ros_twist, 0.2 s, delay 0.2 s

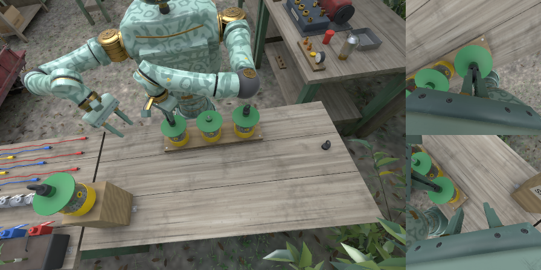R 432 -201 1059, 23 41 -88, 87 -50 0, 46. L 374 -49 1011, 0 1 -100, -64 -77 0, 7. Base. Camera 814 117 1581, -51 -7 -86, 8 99 -12

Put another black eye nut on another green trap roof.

right_twist: {linear: {x: 0.000, y: 0.000, z: 0.000}, angular: {x: 0.00, y: 0.00, z: 0.00}}
right_gripper: {position: 0.046}
left_twist: {linear: {x: 0.000, y: 0.002, z: 0.000}, angular: {x: 0.00, y: 0.02, z: -1.95}}
left_gripper: {position: 0.006}
cmd_vel: {linear: {x: 0.000, y: 0.000}, angular: {z: 0.00}}
